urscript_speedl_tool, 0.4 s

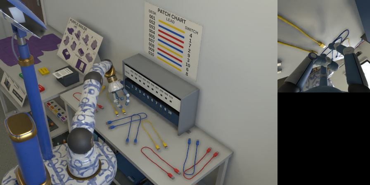R -95 1248 1570, 37 82 -45, 53 -58 -62, 34, tips 0 28 102, 20 12 147, -20 12 147. Base. Camera 1291, 0 59 80, 100 0 0

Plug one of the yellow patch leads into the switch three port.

speedl(in_tool([-0.004, -0.020, 0.043, 0.00, -0.03, 0.05]), a=5)
rq_move(195)
set_thumb([0.000, 0.000, 0.000])
set_index([0.000, 0.000, 0.000])
set_middle([0.000, 0.000, 0.000])
set_base([0.000, 0.000, 0.000])
